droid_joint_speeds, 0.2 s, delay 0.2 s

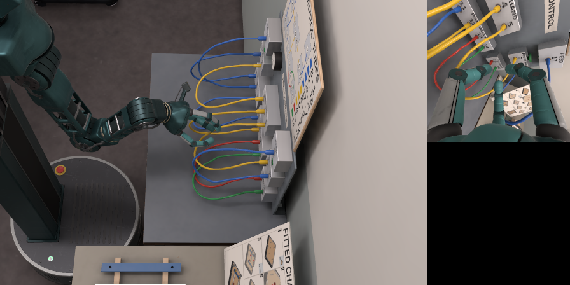R joints 12 8 138 32 -109 53, 524 -37 1044, 88 -17 -44, 13 -81 58, 31, tips 0 -24 152, 20 12 153, -21 12 152. Torso joints 686. Base. Camera 426 -769 2428, 7 45 -89, 100 -3 6

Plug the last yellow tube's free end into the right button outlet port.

done
